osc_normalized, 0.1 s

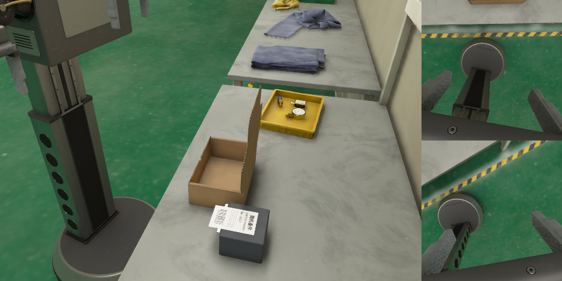R 349 -471 456, 1 0 -100, 0 -100 0, 110. L 307 -34 488, 1 0 -100, 0 -100 0, 110. Base. Camera 950 -771 750, -39 72 -57, 88 48 0

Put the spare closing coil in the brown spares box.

[0.000, 0.000, 0.000, 0.000, 0.000, 0.000, -1.00, 0.000, 0.000, 0.000, 0.000, 0.000, 0.000, -1.00, 0.144, 0.000, 0.000]
